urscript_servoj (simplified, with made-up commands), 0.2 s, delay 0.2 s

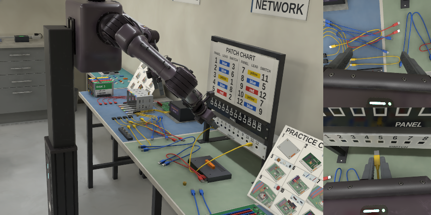R joints 46 47 -84 96 -8 -45 87, 574 -151 167, 70 9 -71, 12 -99 0, 13. L joints 98 53 -118 119 -59 -18 141, 445 197 257, 25 -5 -97, -18 -98 0, 110. Torso joints 924. Base. Camera -387 -1567 805, 41 85 -31, 91 -42 4
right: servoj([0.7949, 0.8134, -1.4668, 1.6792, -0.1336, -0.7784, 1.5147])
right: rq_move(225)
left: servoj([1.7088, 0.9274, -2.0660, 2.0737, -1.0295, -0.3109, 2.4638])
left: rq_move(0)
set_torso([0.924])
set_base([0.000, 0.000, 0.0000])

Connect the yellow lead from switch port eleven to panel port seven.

right: servoj([0.8025, 1.0470, -1.3083, 1.9660, -0.3937, -0.8775, 1.7330])
right: rq_move(255)
left: servoj([1.7072, 0.9269, -2.0666, 2.0720, -1.0275, -0.3119, 2.4625])
set_torso([0.925])
set_base([0.000, 0.000, 0.0003])
